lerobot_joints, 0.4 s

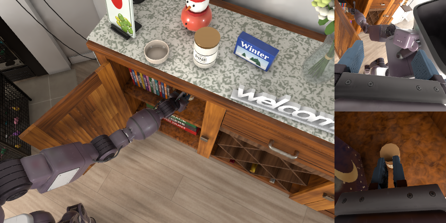R joints 58 45 81 43 -163 25 -23, 566 -927 555, 45 -74 -51, -86 -51 -1, 13. L joints 107 50 11 130 -53 76 30, 498 119 1188, -30 -94 -19, -89 20 42, 94. Torso joints 19. Camera -42 -703 1805, 41 -8 -91, -29 -95 -5
{"right_j1.pos": 57.6, "right_j2.pos": 45.0, "right_j3.pos": 81.5, "right_j4.pos": 42.9, "right_j5.pos": -162.6, "right_j6.pos": 25.0, "right_j7.pos": -22.8, "right_grip.pos": 14, "left_j1.pos": 107.0, "left_j2.pos": 50.2, "left_j3.pos": 11.5, "left_j4.pos": 130.2, "left_j5.pos": -52.9, "left_j6.pos": 75.9, "left_j7.pos": 30.5, "left_grip.pos": 100, "t1.pos": 19.3}

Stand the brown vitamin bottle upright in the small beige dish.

{"right_j1.pos": 56.3, "right_j2.pos": 45.3, "right_j3.pos": 78.5, "right_j4.pos": 42.9, "right_j5.pos": -164.5, "right_j6.pos": 24.5, "right_j7.pos": -16.8, "right_grip.pos": 61, "left_j1.pos": 106.9, "left_j2.pos": 50.2, "left_j3.pos": 11.5, "left_j4.pos": 130.2, "left_j5.pos": -52.9, "left_j6.pos": 75.8, "left_j7.pos": 30.5, "left_grip.pos": 100, "t1.pos": 19.7}
